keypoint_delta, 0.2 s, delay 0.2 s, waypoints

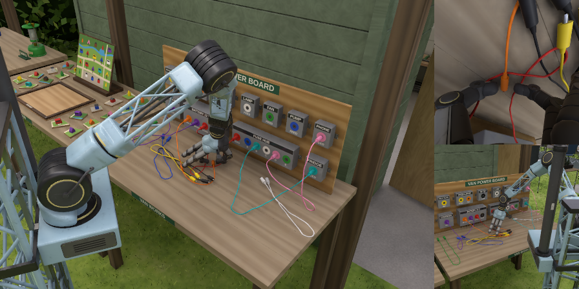R -15 978 1361, -12 97 23, -99 -9 -12, 28, tips 0 -28 158, 30 125 157, 0 23 160, -30 125 157. Base. Camera 985, 0 54 84, 100 -1 0

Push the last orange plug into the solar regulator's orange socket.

R502470489496499499505500501t500501500i500500500m500500500r500500500 B500500500
